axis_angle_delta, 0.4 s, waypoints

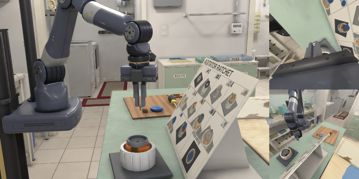R 434 -366 1024, 0 1 -100, 96 -29 0, 9. Base. Camera 377 -1206 1269, 5 97 -23, 100 -6 -3

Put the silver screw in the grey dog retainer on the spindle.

position: -1.5 -11.4 -0.4; rotation: -0.03 -0.02 1.00 25.4; gripper: 0.0
base: 0.0 0.0 0.0
